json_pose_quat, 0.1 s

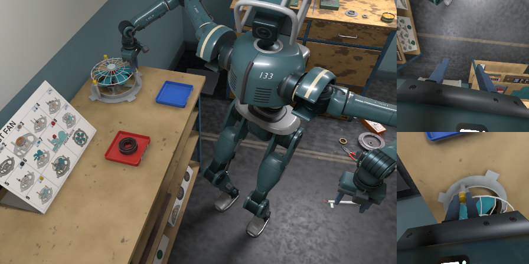R 187 -605 117, 0 0 -100, 90 44 0, 16. L 266 483 197, 0 0 -100, -31 95 0, 60. Base. Camera 907 467 1065, -49 -45 -75, -66 75 -2
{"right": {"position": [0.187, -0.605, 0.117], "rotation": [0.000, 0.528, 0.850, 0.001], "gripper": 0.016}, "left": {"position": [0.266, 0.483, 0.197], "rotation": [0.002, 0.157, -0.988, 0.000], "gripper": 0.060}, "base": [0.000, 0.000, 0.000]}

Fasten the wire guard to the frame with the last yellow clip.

{"right": {"rotation": [0.000, 0.527, 0.850, 0.000], "gripper": 0.026}, "left": {"position": [0.266, 0.484, 0.196]}}
